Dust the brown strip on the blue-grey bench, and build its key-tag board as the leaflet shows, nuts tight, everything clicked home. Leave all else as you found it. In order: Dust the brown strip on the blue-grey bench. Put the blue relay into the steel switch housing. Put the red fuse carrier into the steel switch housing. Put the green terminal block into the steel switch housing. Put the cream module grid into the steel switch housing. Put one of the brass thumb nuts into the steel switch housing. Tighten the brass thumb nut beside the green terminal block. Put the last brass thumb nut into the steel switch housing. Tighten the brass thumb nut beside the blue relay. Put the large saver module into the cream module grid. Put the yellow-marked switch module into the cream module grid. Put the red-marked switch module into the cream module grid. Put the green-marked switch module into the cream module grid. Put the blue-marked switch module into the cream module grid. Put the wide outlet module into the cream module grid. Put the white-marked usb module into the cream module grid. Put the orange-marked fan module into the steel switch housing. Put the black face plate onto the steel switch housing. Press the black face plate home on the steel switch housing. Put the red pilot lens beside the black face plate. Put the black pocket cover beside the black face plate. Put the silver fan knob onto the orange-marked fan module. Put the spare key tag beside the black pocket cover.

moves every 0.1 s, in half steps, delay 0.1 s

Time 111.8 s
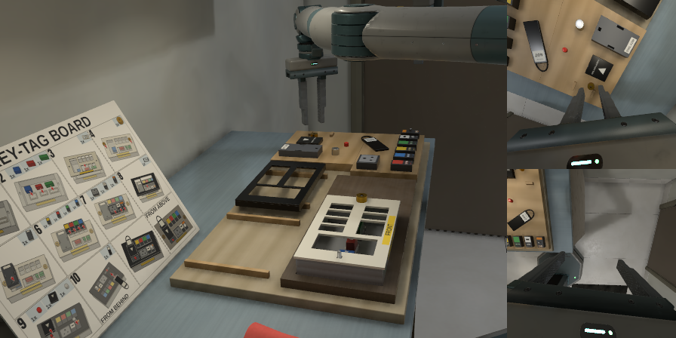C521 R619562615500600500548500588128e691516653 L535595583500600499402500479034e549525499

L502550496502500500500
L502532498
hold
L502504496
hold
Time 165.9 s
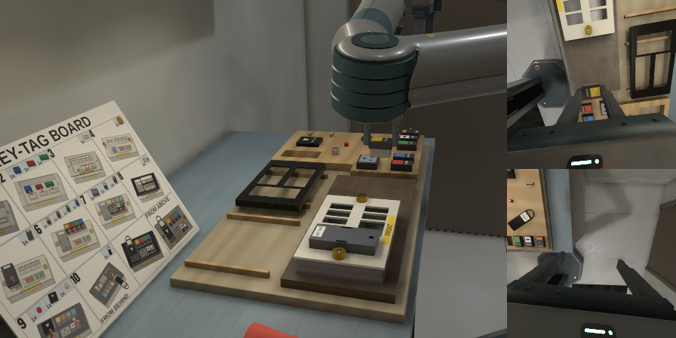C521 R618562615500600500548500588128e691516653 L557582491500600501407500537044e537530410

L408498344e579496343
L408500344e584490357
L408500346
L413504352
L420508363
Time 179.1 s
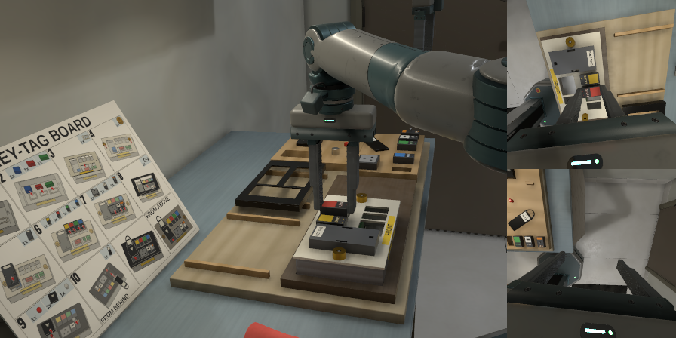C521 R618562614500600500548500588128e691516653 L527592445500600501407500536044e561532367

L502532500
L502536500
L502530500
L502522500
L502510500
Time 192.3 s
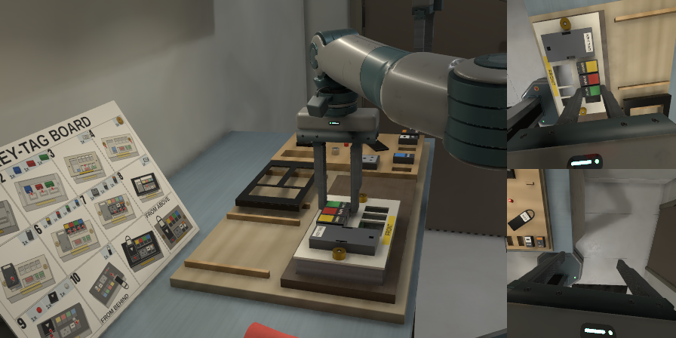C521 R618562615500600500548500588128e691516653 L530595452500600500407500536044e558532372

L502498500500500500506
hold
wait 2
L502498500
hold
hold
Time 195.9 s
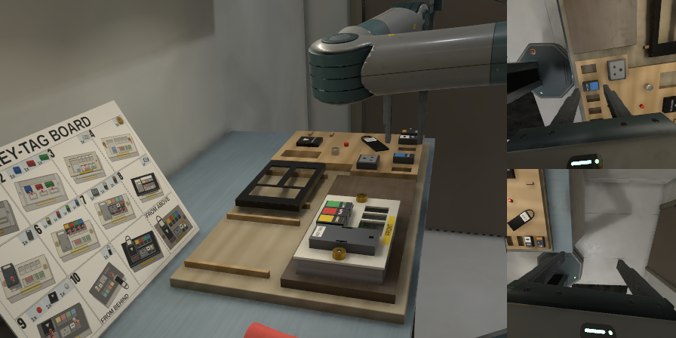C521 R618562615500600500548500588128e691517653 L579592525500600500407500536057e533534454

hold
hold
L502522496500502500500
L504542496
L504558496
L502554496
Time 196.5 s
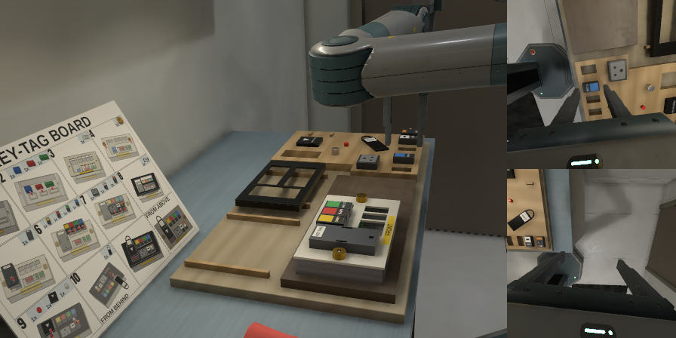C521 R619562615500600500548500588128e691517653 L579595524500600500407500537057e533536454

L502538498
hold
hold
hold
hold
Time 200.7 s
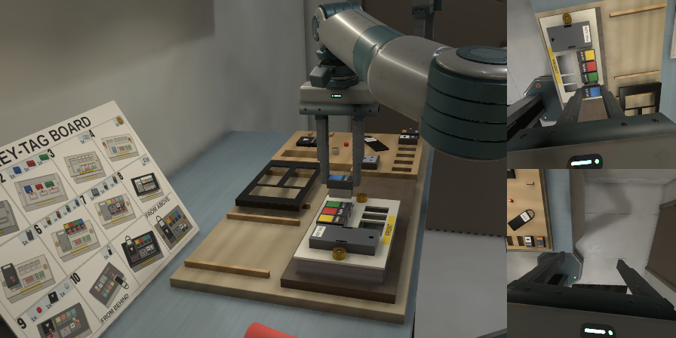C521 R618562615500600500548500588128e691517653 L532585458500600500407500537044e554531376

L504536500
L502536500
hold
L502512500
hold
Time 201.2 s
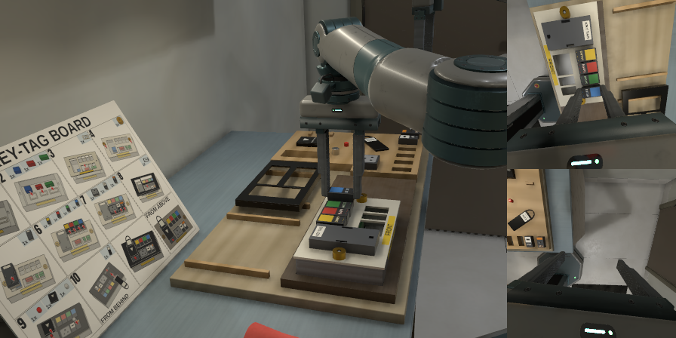C521 R618562615500600500548500588128e691517653 L532592458500600500407500536044e554533376

hold
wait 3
L502510500
L502520500
L502532500
L502536500
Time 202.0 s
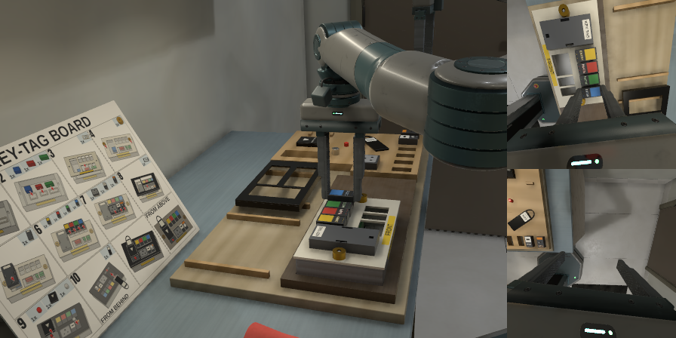C521 R618562615500600500548500588128e691516653 L532593458500600500407500536044e554533376

L502530498
L502522498
L502508498
L502500498
L502498498
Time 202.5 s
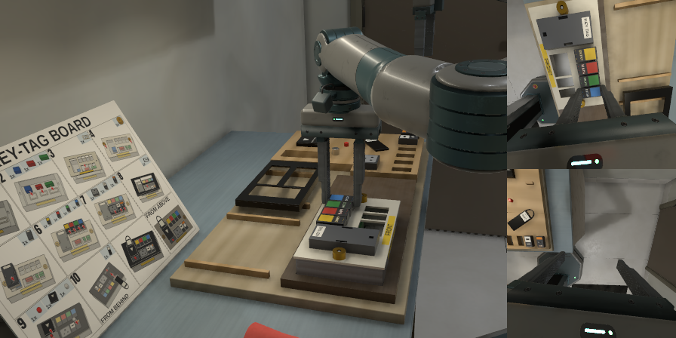C521 R619562615500600500548500588128e691517653 L532595458500600500407500536044e554534376

hold
hold
hold
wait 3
L502498500500500500510
L502498500500500500506
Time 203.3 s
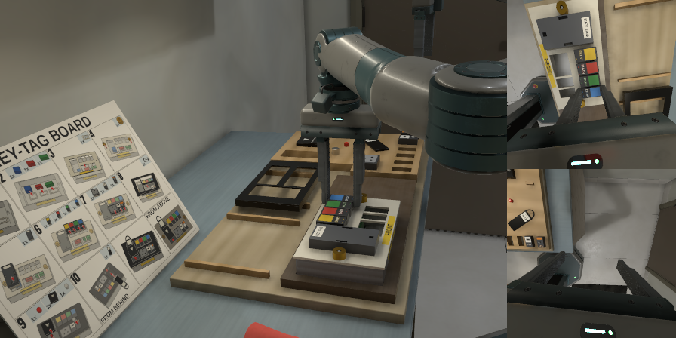C521 R618562615500600500548500588128e691517653 L532595458500600500407500536044e554534376

hold
hold
hold
hold
L502476500
L505458506
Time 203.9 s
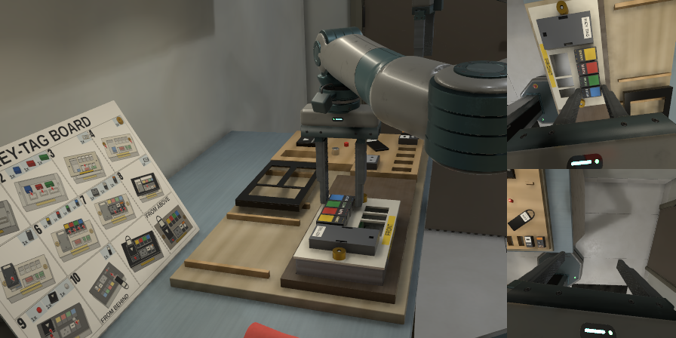C521 R618562615500600500548500588128e691517653 L532595458500600500407500536050e554534376

L518450536
L534458575e453486569
L550474618e432492605
L559484645500500500507
L566492658
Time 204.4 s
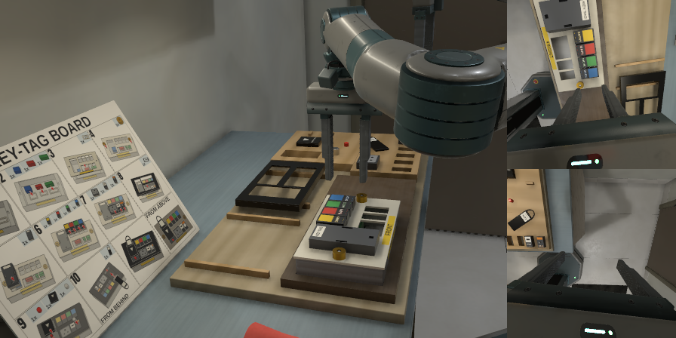C521 R618562614500600500548500588128e691517653 L537588470500600500407500536050e549532384

L570496662500500500500
L571498664
L570500662e452504682
Re498498500 L566506656e465502674
L562512643
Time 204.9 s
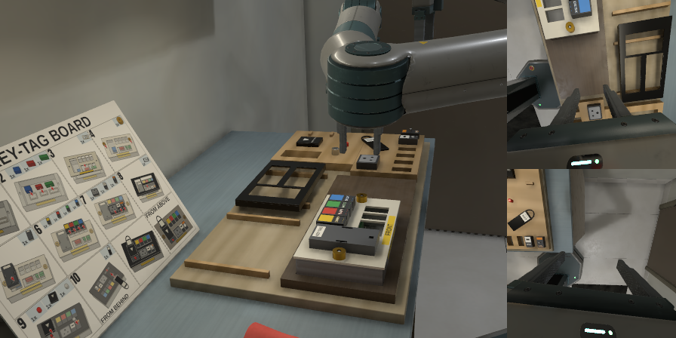C521 R618562615500600500548500588128e691517653 L550587503500600500407500536057e535533418

L549520614
L538530579
L520524544
hold
hold
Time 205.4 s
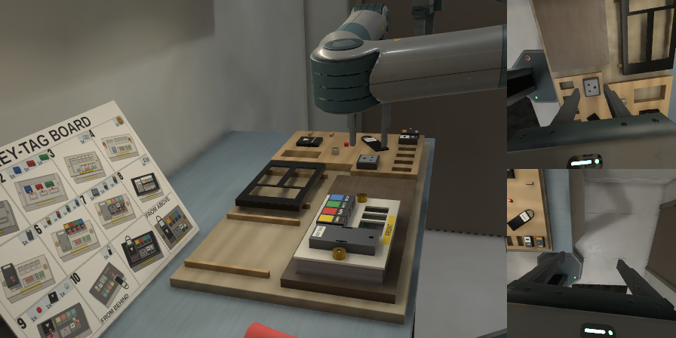C521 R618562615500600500548500588128e691516653 L559592523500600499407500536057e532535442

hold
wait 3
L500500496
hold
L500500496
hold
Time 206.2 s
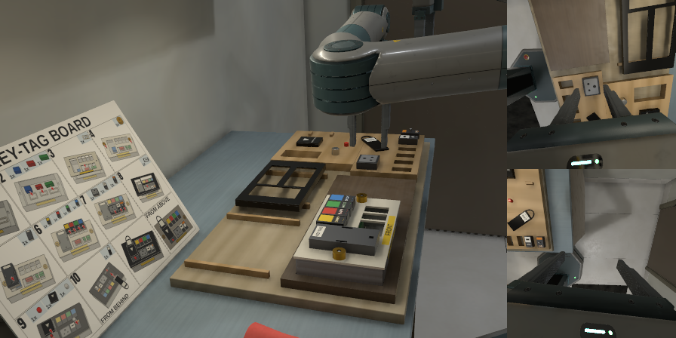C521 R618562615500600500548500588128e691516653 L559592523500600500407500536057e532535443

hold
L502520498
L502542500
L502556498500502500500
L502554498
L502536498
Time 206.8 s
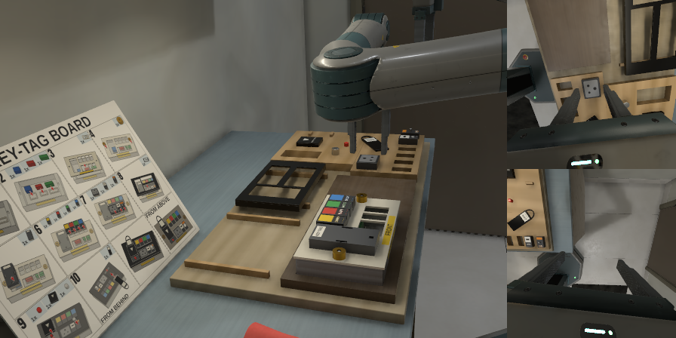C521 R618562615500600500548500588128e691516653 L559597523500600500407500536057e533539443

hold
hold
hold
hold
L500500498500500500473
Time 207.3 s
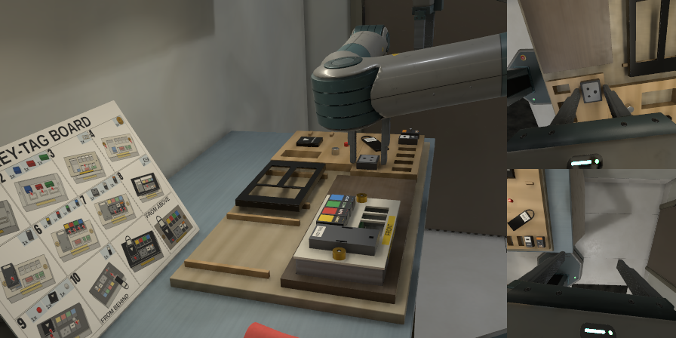C521 R618562615500600500548500588128e691516653 L559602523500600500407500537057e533541442

hold
hold
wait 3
L502462498
L499426494
L495396470
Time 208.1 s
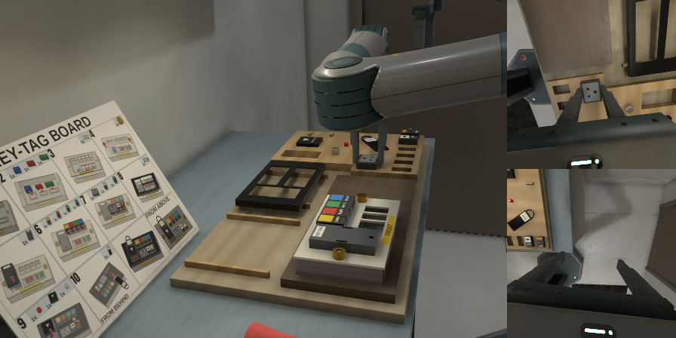C521 R618562615500600500548500588128e691516653 L559601523500600500407500537044e533541442

L488392439
L480414396
Re496504500 L473442366e512464362
L469468346
L468484338
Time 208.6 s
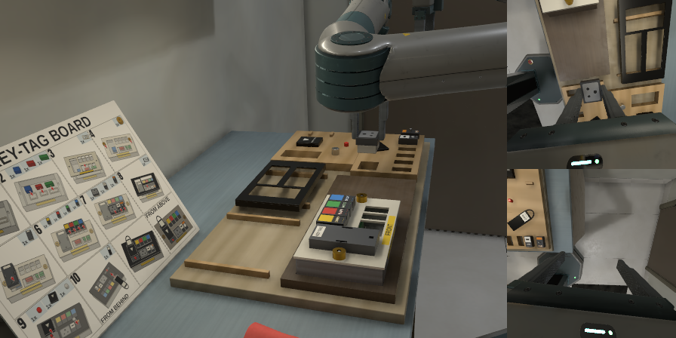C521 R619562615500600500548500588128e691516653 L556583510499600501407499537044e533531429

L468494336
L468498336
L468498336
L468498336
L468500336
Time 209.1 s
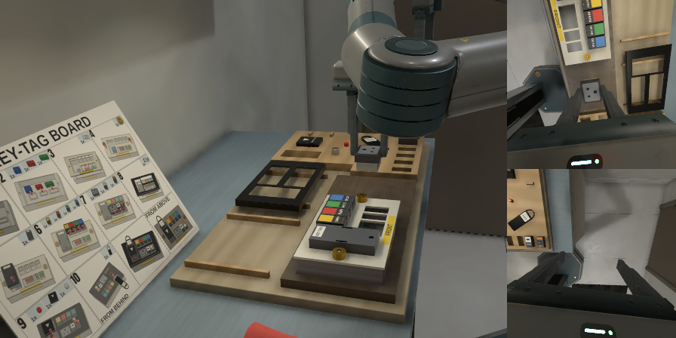C521 R618562615500600500548500588128e691517653 L549581478500600501407500537044e543530394

L468502338
L471504348
L474508362498498500500
L479514390
L484520419
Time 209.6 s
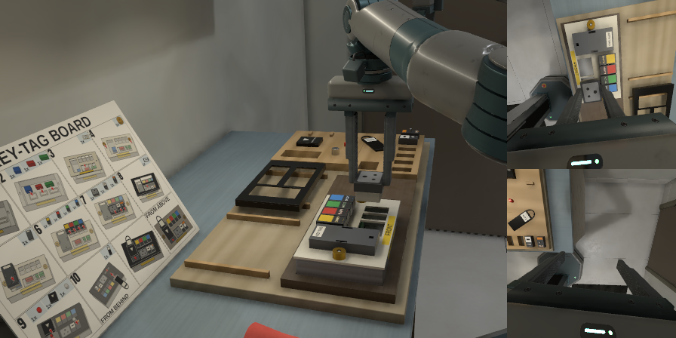C521 R618562614500600500548500588128e691517653 L542582446500600501407500537044e564530365

L491516453
hold
hold
hold
hold
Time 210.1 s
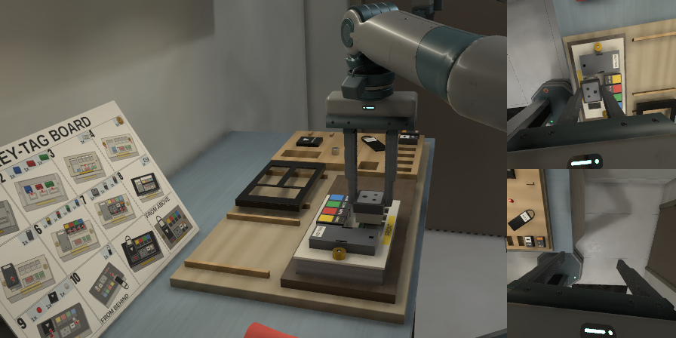C521 R618562615500600500548500588128e691517653 L540585436500600500407500536044e572529358

hold
hold
L502498502
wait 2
L504512502
L504524504
L504534502502502500500
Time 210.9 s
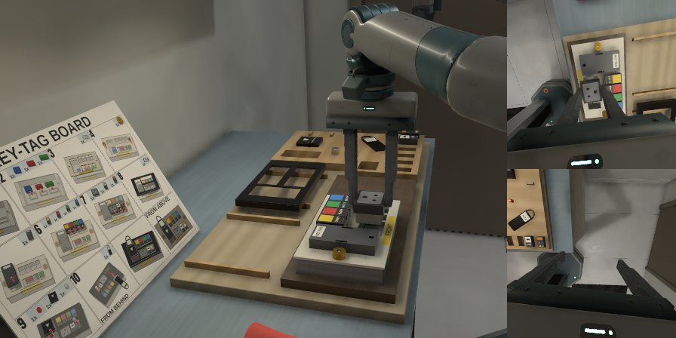C521 R618562614500600500548500588128e691517653 L540586436500600500407500536044e571529358

L504534502
L504524500
hold
hold
L502500502500500500500
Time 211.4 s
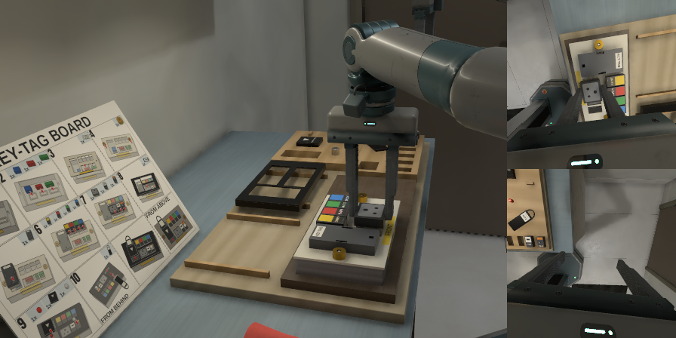C521 R618562614500600500548500588128e691517653 L540591436500600501407500537044e572530357

hold
hold
L502510502
L502520502
L502532502
L502534502
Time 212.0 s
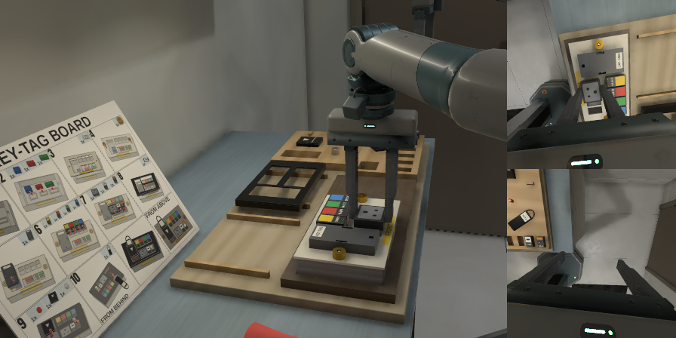C521 R618562614500600500548500588128e691517653 L540593436500600500407500537044e572531357

L504524502
L504518502
L504508502
L504500502
L504498502
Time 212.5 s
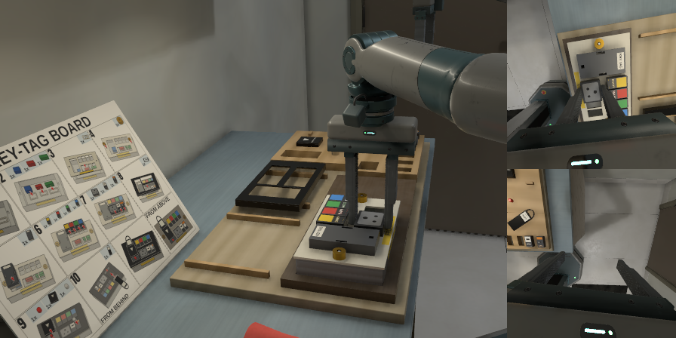C521 R619562615500600500548500588128e691517653 L540595436500600500407500537044e572531357

hold
hold
hold
hold
L504498502500500500510
L504498502500500500506
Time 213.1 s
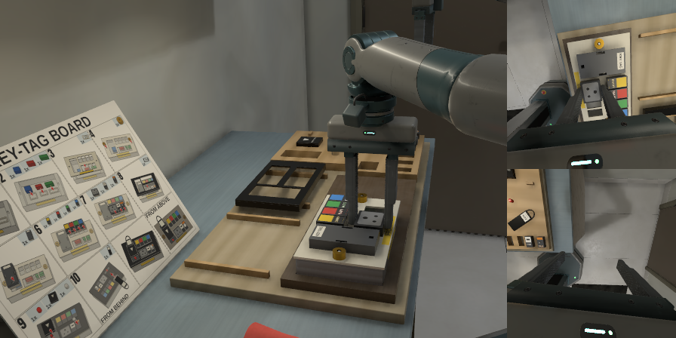C521 R618562614500600500548500588128e691517653 L540595436500600500407500537044e572531357

hold
hold
L502498500
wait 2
L502476500
L505458506
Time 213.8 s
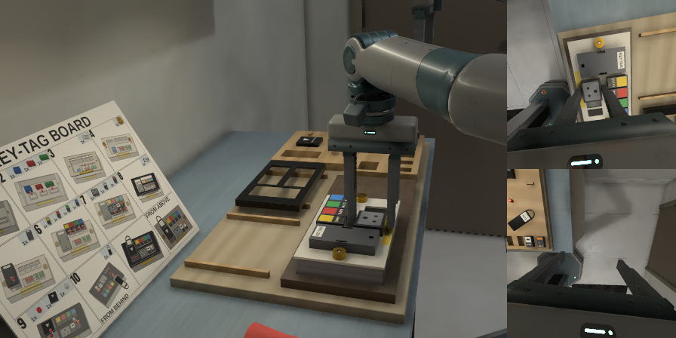C521 R618562615500600500548500588128e691517653 L540595436500600500407500537050e572531357

Re500500500 L516450535e472490523
L531460569
L547474608
L557484631500500500507
L565492646
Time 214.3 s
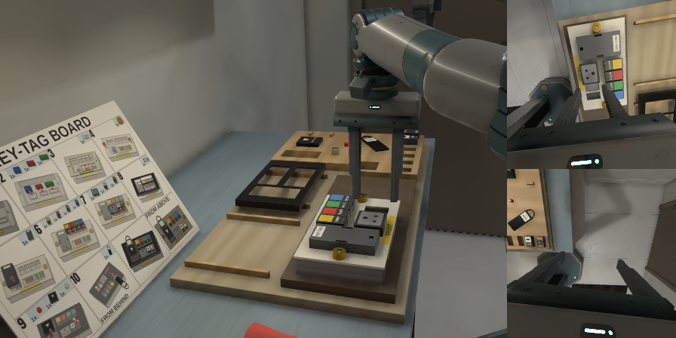C521 R618562614500600500548500588128e691517653 L545587448499600500407499537050e565530363

L567496650
L567498652e395508661
L567498652e405504672
L567498652e417500679
L567498650e430502686
